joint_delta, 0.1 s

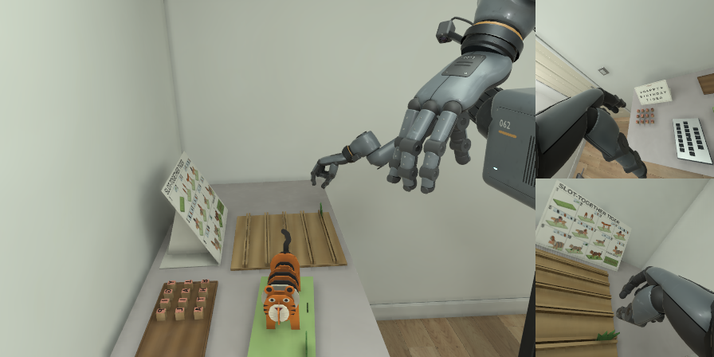R joints -54 75 18 110 10 -23 88, 416 -604 151, 29 -4 -96, 79 -55 26, 0, tips 17 39 124, 26 72 125, 6 36 72, -13 35 64. L joints 99 95 -65 94 -95 92 -135, 540 334 532, 0 0 -100, -91 -42 0, 96, tips 17 13 122, 29 -106 123, 6 -107 125, -18 -107 121. Torso joints 766. Base. Camera 814 789 701, -13 -93 -34, -99 16 -4

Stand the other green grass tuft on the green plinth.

R562446438436456543478500t500500500i500500500m500500500r500500500 L499500499500500499500500 B500500500
